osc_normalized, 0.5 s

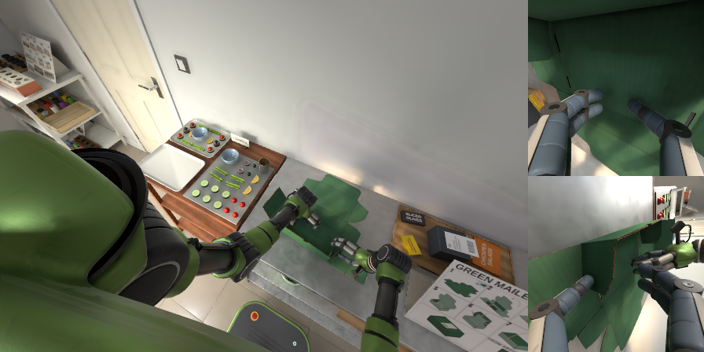R 492 -91 932, 20 78 -60, 15 58 80, 61, tips 0 -40 146, 12 38 146, -12 38 146. L 567 54 890, 9 -50 -86, 20 86 -48, 33, tips 0 25 145, 12 -26 147, -12 -26 147. Base. Head 29 53. Camera 92 35 1814, 52 29 -80, 49 -87 0

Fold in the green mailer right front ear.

[-0.128, 0.413, -0.033, -0.010, 0.002, 0.270, 0.07, 0.000, 0.006, 0.001, 0.000, 0.000, 0.000, 0.000, 0.000, 0.000, 0.000, 0.000, 0.000, 0.000, 0.000, 0.000, -0.04, 0.000, 0.014, 0.000, 0.000, 0.000, 0.000, 0.000, 0.000, 0.000, 0.000, 0.000, 0.000, 0.000, 0.000]
